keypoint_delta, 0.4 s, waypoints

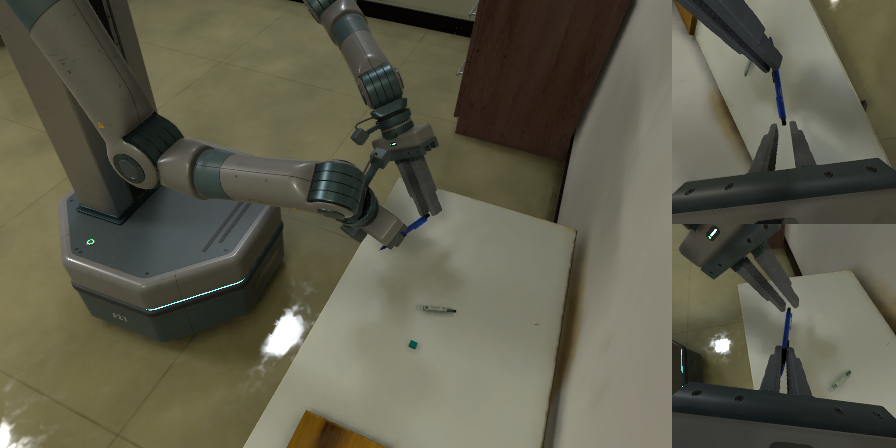R 121 677 638, 43 81 40, 69 0 -73, 10. L 202 680 722, 42 80 -43, -55 60 58, 22. Camera 748, 1 71 70, 100 -2 0

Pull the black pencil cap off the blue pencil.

R501500501506500494493500508 L498501498500500499500500499
